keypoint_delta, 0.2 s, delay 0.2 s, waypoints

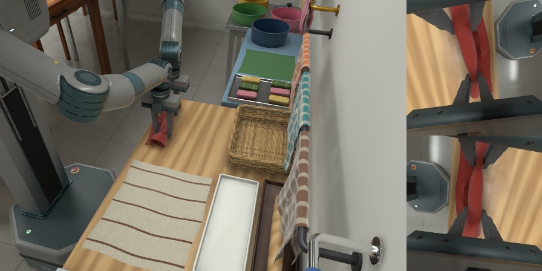R -126 779 886, 0 100 0, 97 0 -25, 39. L -101 780 1014, 0 100 0, -97 0 25, 20. Base. Camera 1616, 2 67 75, 100 -3 0

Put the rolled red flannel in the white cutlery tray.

R500501500507500498495499501 L498501500508501499496500502 B501500500
